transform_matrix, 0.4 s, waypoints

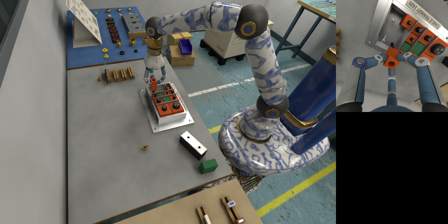R 450 -331 139, 2 1 -100, 1 100 1, 29, tips 0 -22 146, 20 10 146, -21 11 146. Base. Camera 639 308 705, -26 -59 -77, -94 32 7
matrix: -1.000 0.009 0.017 0.450 0.009 1.000 0.012 -0.331 -0.017 0.012 -1.000 0.139; gripper: 0.029; thumb: 0.000 -0.022 0.146; index: 0.020 0.010 0.146; middle: -0.021 0.011 0.146
base: 0.000 0.000 0.000

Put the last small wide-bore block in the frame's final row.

matrix: -1.000 0.008 0.017 0.450 0.009 1.000 0.011 -0.331 -0.017 0.011 -1.000 0.126; gripper: 0.014; thumb: 0.000 -0.018 0.144; index: 0.011 0.006 0.143; middle: -0.013 0.008 0.143
